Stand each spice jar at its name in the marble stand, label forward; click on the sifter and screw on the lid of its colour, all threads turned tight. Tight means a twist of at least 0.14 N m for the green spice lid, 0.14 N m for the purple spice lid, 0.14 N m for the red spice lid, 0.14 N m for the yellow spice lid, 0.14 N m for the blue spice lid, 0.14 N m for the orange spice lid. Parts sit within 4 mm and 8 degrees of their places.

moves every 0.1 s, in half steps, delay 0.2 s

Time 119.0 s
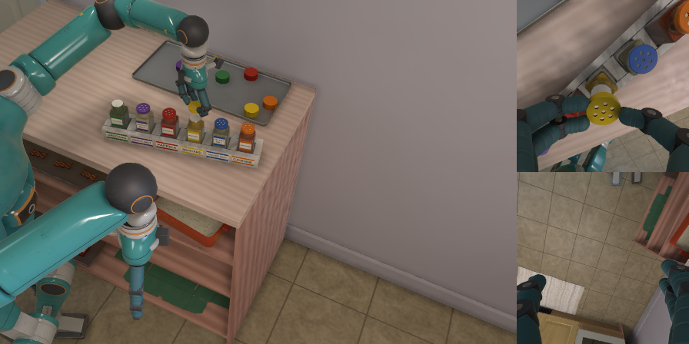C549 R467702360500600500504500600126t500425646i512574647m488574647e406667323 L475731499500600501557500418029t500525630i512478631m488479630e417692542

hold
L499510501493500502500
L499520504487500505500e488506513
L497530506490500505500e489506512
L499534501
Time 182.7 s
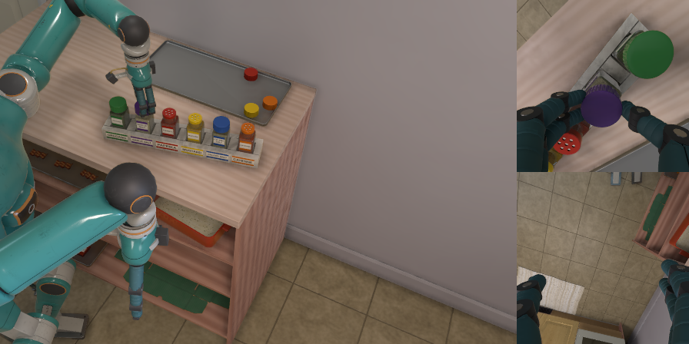C549 R466702360500600500504500600126t500425646i512574647m488574647e405667323 L439739507500600501455499589035t500526645i512474647m488474646e389696560

L500502500500556500500
L500502500500582500500
L500504500500600500500
L500504500500610500500e499496499
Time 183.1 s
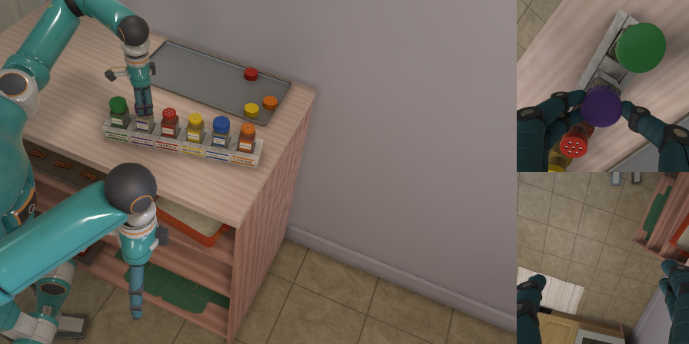C549 R466702360500600500504500600126t500425646i512574647m488574647e405667323 L439739507501600501474499597035t500526645i512474647m488474646e389696560

L500504500501610501500
L500504500501612501500
L500504500500612500500
L500504500500612500500
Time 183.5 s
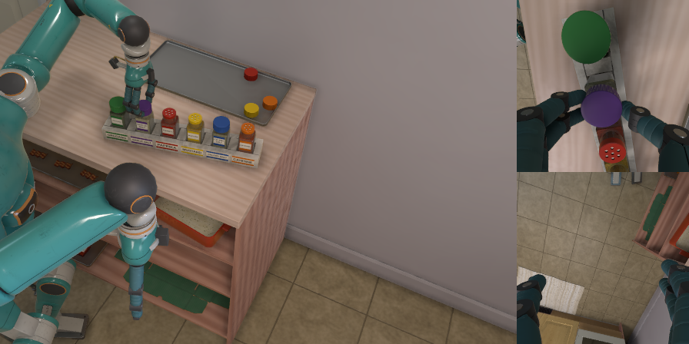C549 R466702360500600500504500600126t500425646i512574647m488574647e405667323 L439739507500600501550499587035t500526645i512474647m488474646e389695560

L500504500500612500500
L500504500500612500500
L500504500500610500500
L500504500501610499500
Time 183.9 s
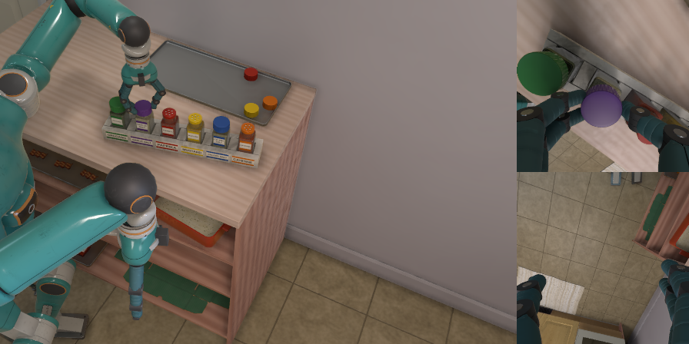C549 R466702360500600500504500600126t500425646i512574647m488574647e405667323 L439739507500600501598500521035t500526645i512474647m488474646e389696560

L500504500501612499500
L500504500500610500500e499496499
L500504500500610500500
L500504500500610500500
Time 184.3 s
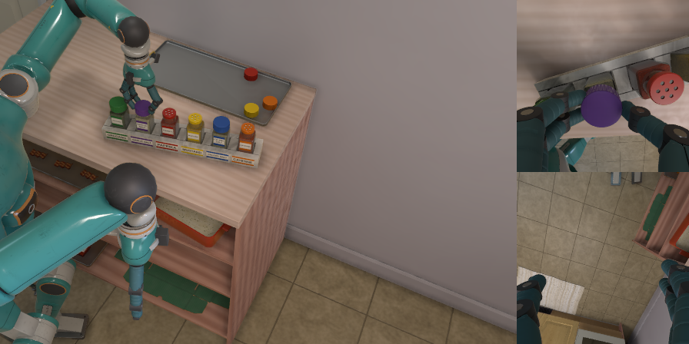C549 R466702360500600500504500600126t500425646i512574647m488574647e405667323 L439739506501600501581500442035t500526645i512474647m488474646e390697560

L500504500500612500500
L500504500500612500500
L500504500500612500500
L500504500500612500500
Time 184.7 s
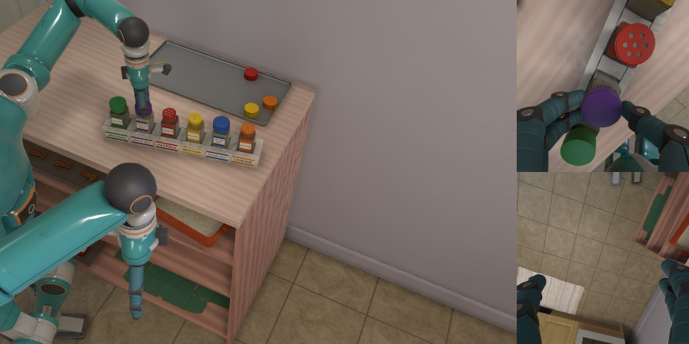C549 R466702360500600500504500600126t500425646i512574647m488574647e405667323 L439739506501600501512501401035t500526645i512474647m488474646e390696560

L500504500500610500500
L500504500500610500500
L500504500500610500500e497498500
L500504500500612500500
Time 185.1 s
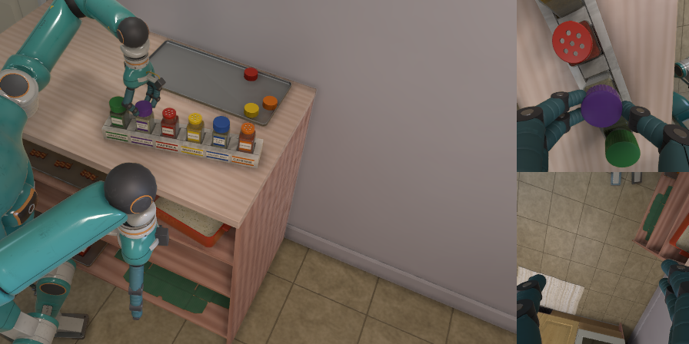C549 R466702360500600500504500600126t500425646i512574647m488574647e405667323 L439739506501600501435501424035t500526645i512474647m488474646e390697560

L500504500500612500500
L500504503501610501500
L501504501501608501500
L500504500499592501500
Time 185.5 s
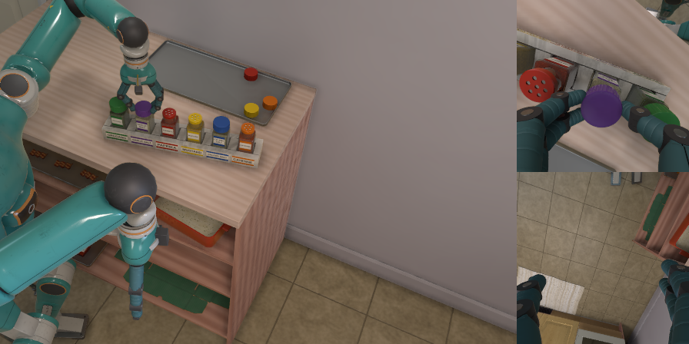C549 R466702360500600500504500600126t500425646i512574647m488574647e405667323 L439739506501600501400501497035t500526645i512474647m488474646e389696560

L500504500499572501500
L500504500500542500500
hold
hold
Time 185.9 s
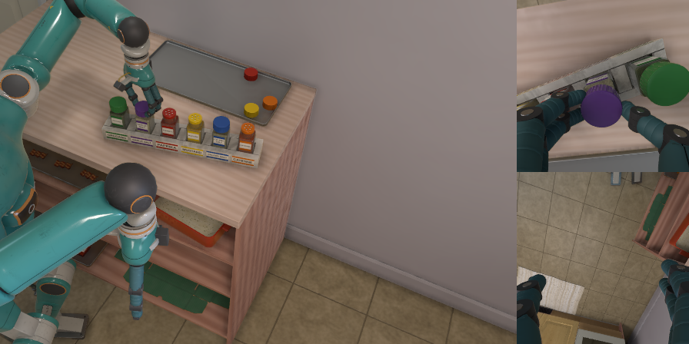C549 R466702360500600500504500600126t500425646i512574647m488574647e405667323 L439740507501600501421500561035t500526645i512474647m488474646e389697560

L500500500500500500500
hold
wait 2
L500502500500506500500t500484495i500514496m500513497
L500504500t500493499i500506499m500505499
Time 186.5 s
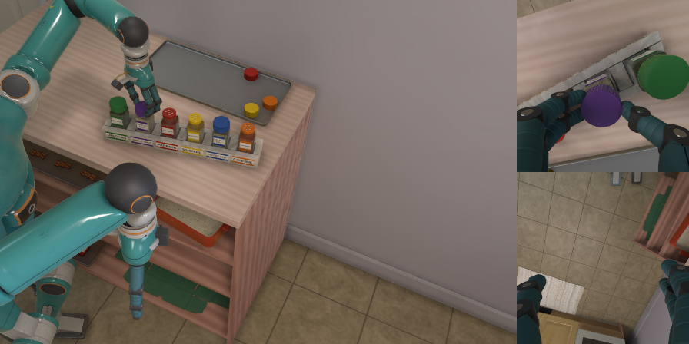C549 R466702360500600500504500600126t500425646i512574647m488574647e405667323 L439739507501600501424500565035t500526645i512474647m488474646e389697560

L499502499501480501500t500501500i500499500m500499500
L499502499500446503500t500502500i500498500m500498500
L501502499499418501500t500503500i500497500m500497500
L500502500500398500500t500503500i500496500m500496500
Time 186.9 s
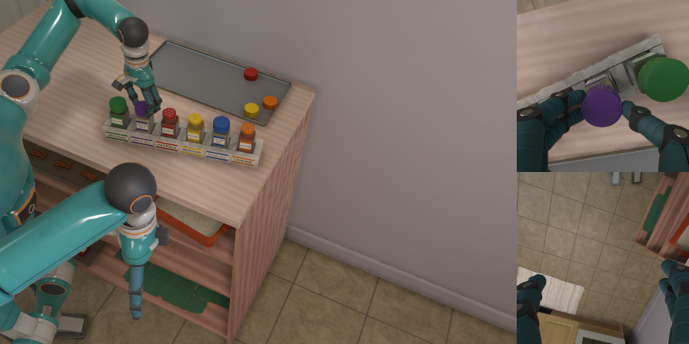C549 R466702360500600500504500600126t500425646i512574647m488574647e405667323 L439739507501600501418500558038t500528645i512473647m488473646e389697560

L500500500500392500500t500503500
L501500499500390500500i500497500
L501500499500390500500
L500500500500390500500t500501500i500499500
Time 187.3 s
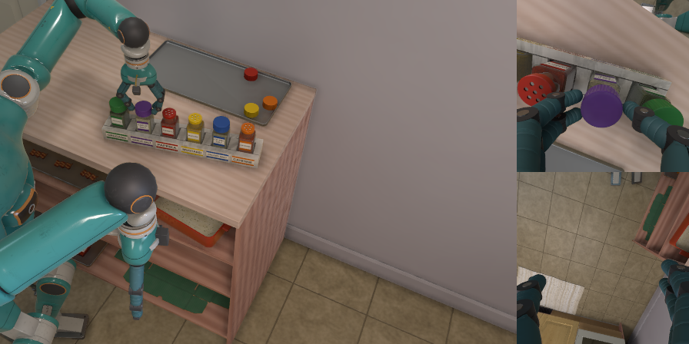C549 R466702360500600500504500600126t500425646i512574647m488574647e405667323 L439740507500600501401500485045t500532645i512469647m488469646e389697560

L500500500500388500500
L501500499500388500500
L501500499500390500500m500499500
L500500500500390500500
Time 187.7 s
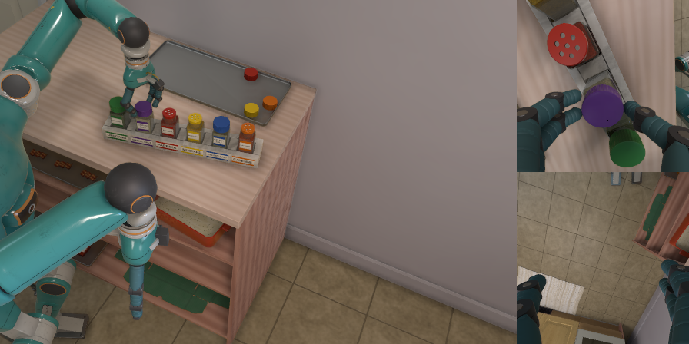C549 R466702360500600500504500600126t500425646i512574647m488574647e405667323 L439740506501600501446501416047t500533645i512468647m488469646e390697560

L500500500500390500500e499494499
L501500501500390500500
L501500501500390500500
L500502500500390500500
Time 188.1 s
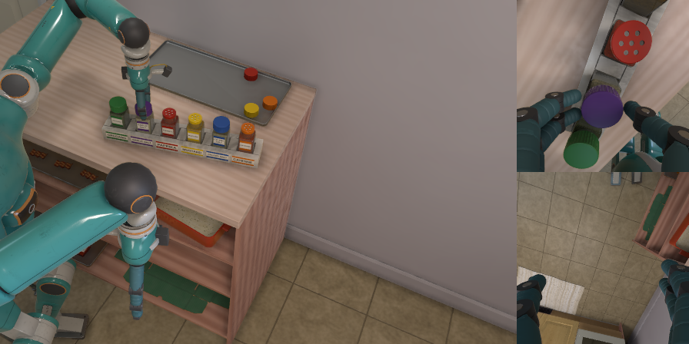C549 R466702360500600500504500600126t500425646i512574647m488574647e405666323 L439740506501600501526501403048t500533645i512468647m488468646e390697560

L500500500500390500500
L501500501500390500500
L501500501500390500500
L500500500500392500500
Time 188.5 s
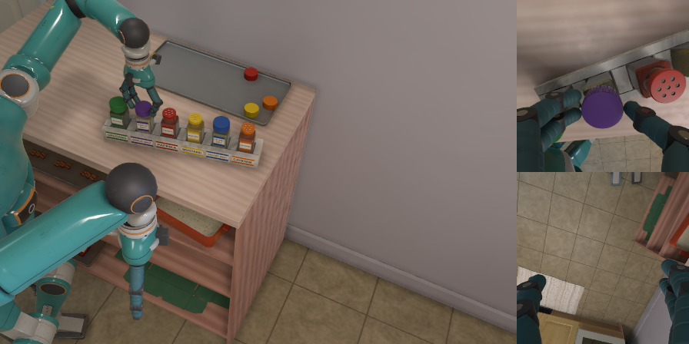C549 R467702360500600500504500600126t500425646i512574647m488574647e405666323 L439740507501600501589500455048t500533645i512468647m488468646e390697560

L500500500500408500500
L499500501500430500500
L499500501500460500500
L500500500
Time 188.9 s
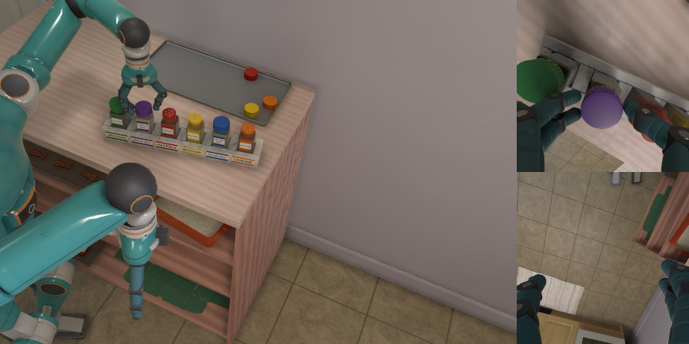C549 R467702360500600500504500600126t500425646i512574647m488574647e405666323 L439740507501600501596499526048t500533645i512468647m488468646e390697560

hold
hold
L500500500500504500500t500496500i500504500m500504500
L500500500500510500500t500495500i500505500m500505500
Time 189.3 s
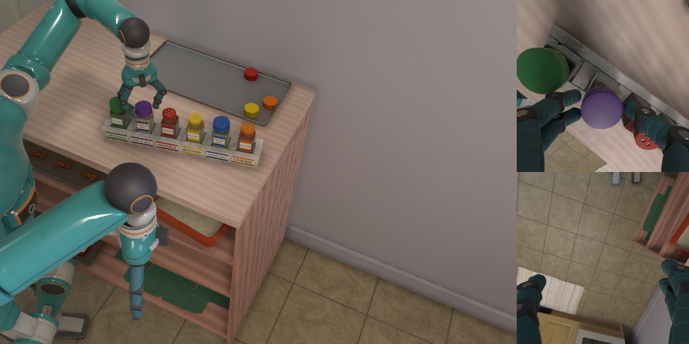C549 R467702360500600500504500600126t500425646i512574647m488574647e405666323 L439740507501600501593499537048t500533645i512468647m488468646e390697560

L500500500500512500500i500505500
L500500500500512500500t500495500i500505500m500505500
L500500500500516500500t500501500i500505500m500499500
L501500499500524500500t500499500i500501500m500501500
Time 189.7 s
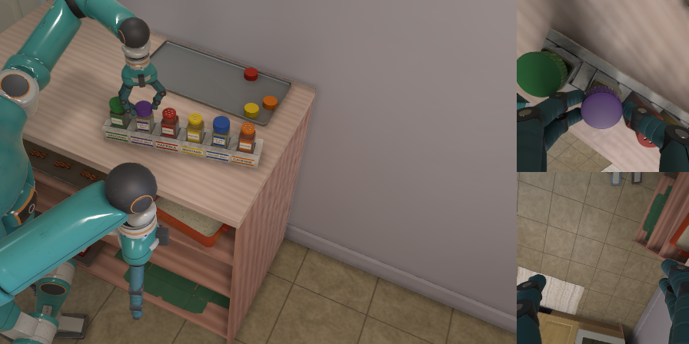C549 R466702360500600500504500600126t500425646i512574647m488574647e405666323 L439740507501600501595499531040t500529645i512472647m488472646e390697560

L500500497500540500500t500492498i500506499m500506499
L500502497500558500500t500483495i500510497m500512497e503498497
L500502497500580500500t500488496i500509497m500508498
L500500497500598500500t500487496i500510497m500509498
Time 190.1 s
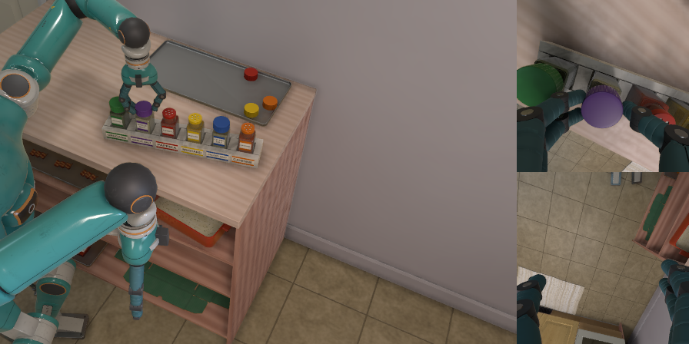C549 R467702360500600500504500600126t500425646i512574647m488574647e405666323 L439740506501600501600499506038t500528645i512473647m488473647e390697560

L498500496500606500500t500487496i500511497m500510498
L498500496500608500500t500486496
L497500497500606500500t500484495i500513496m500512497e499496499
L497502497500606500500
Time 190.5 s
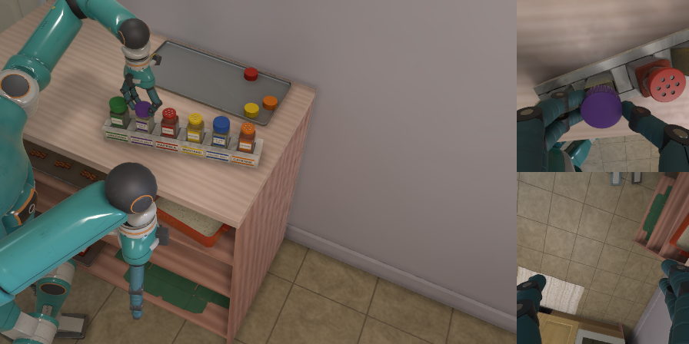C549 R467702360500600500504500600126t500425646i512574647m488574647e405667323 L439740506501600501578500437036t500527645i512474647m488473646e390697560

L497502497500608500500t500482494i500514496m500513496
L496502499500608500500t500481494i500515496m500514496
L496502499500606500500
L497500500499606501500
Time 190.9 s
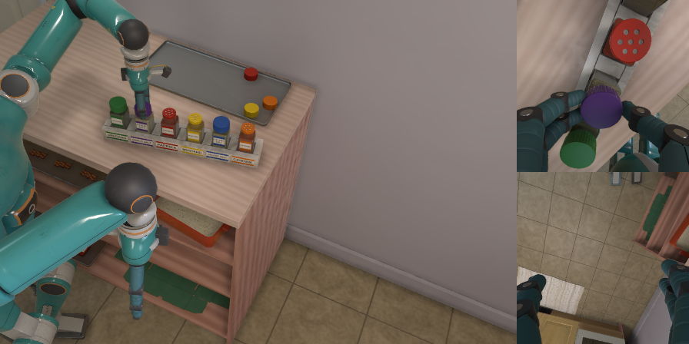C549 R467702360500600500504500600126t500425646i512574647m488574647e405667323 L439740506501600502508502400036t500527645i512474646m488474646e391697560

L497502500499608501500
L496502502500604500500
L496502502500582500500
L497502500499558501500
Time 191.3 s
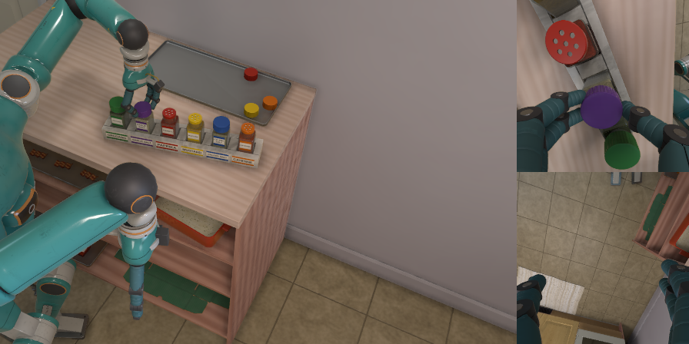C549 R467702360500600500504500600126t500425646i512574647m488574647e405667323 L438740506501600501433502426036t500527645i512474646m488473646e390698560

L497500500499546501500
L497500500499544501500
L497502500500546500500e494494500
L497502500500544500500
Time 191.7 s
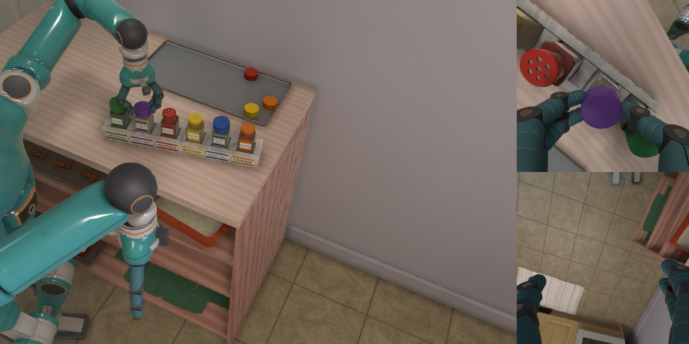C549 R467702360500600500504500600126t500425646i512574647m488574647e405667323 L438740506501600501408501462036t500526645i512474646m488473646e389698560

L497500500500534503500
R500500500 L500500500500500500500
hold
hold
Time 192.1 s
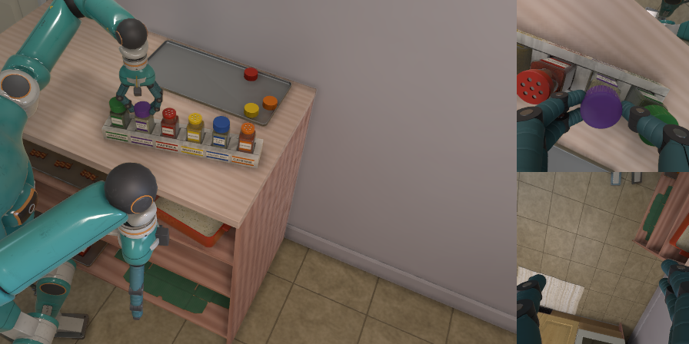C549 R467702360500600500504500600126t500425646i512574647m488574647e405667323 L438740506501600501401501487036t500526645i512474646m488473646e389697560

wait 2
Lt500483494i500515496m500513497
Lt500492498i500507499m500507499
L500498500t500501500i500499500m500500501
Lt500502500i500498500m500499500
Lt500503500i500497500m500497500
L499498499t500503500i500497500m500496500
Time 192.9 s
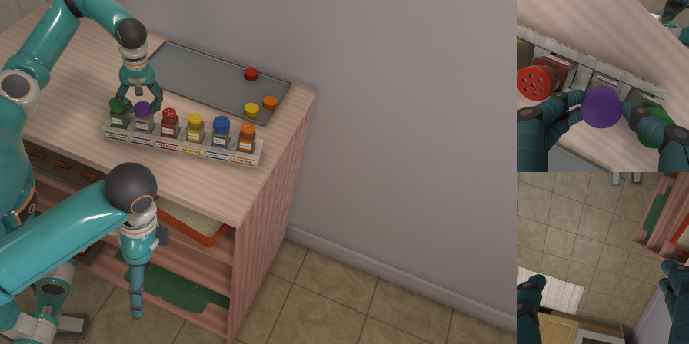C549 R467702360500600500504500600126t500425646i512574647m488574647e405666323 L438740506502600501402502482039t500528645i512472647m488472647e389697560

L500494500i500497500m500497500
L500480500t500502500
L500466500
L500458500
L500460500t500501500
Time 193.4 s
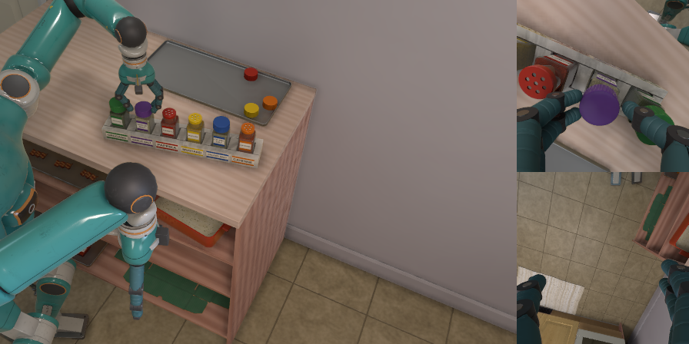C549 R467702360500600500504500600126t500425646i512574647m488574647e405666323 L438738506501600501402502482046t500531645i512469647m488468647e389697560

L500476500t500501500
Lt500501500
L500500500
Lt500501500
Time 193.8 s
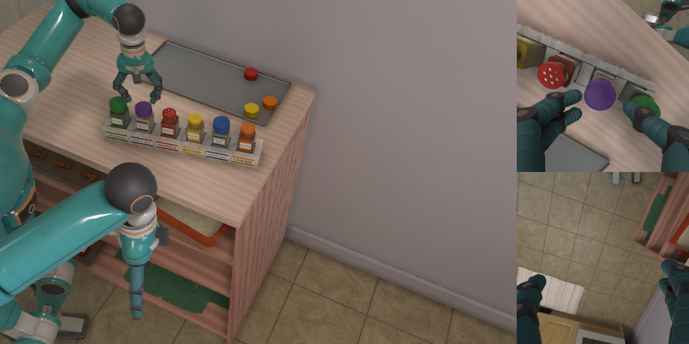C549 R467702360500600500504500600126t500425646i512574647m488574647e405666323 L438730506502600501402502482047t500532645i512468647m488468647e391697559

B501500500
B507498502
B517494505
B530489509
B542485512
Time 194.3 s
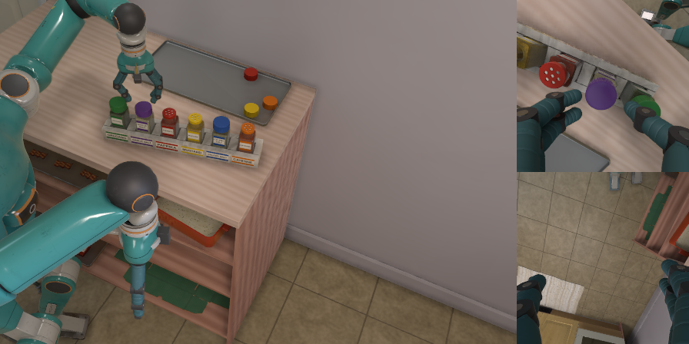C549 R468701360500600500504500600126t500425646i512574647m488574647e407666323 L439730506502600501402502481048t500533645i512468647m488468647e392697559

B550483514
B555481516
B557480517
B558480517
